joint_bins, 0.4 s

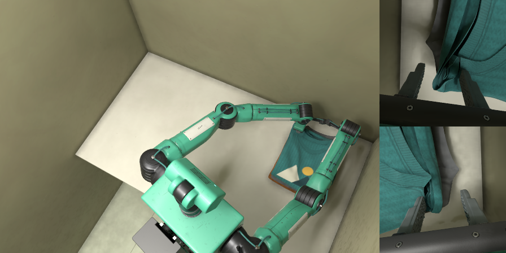R joints 59 4 -22 39 21 -86 -94, 827 -201 82, 15 4 -99, 96 24 16, 54. L joints 76 -1 -92 41 74 -73 -30, 771 -8 79, 16 4 -99, -95 -25 -16, 54. Torso joints 680. Base. Camera -40 -313 1792, 23 39 -89, 69 -71 -13

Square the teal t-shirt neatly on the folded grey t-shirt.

122 130 128 139 128 126 130 135 128 130 127 134 126 129 132 133 128 128 128 128
